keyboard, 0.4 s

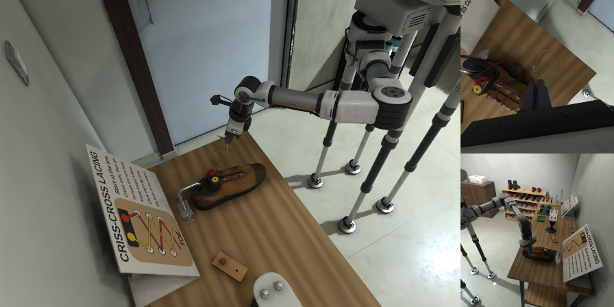R -50 791 698, -31 95 3, 19 2 98, 6. Camera 1734, -4 78 63, 100 6 0

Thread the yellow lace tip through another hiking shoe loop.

> d28 r4 i16 q42 j1 x6
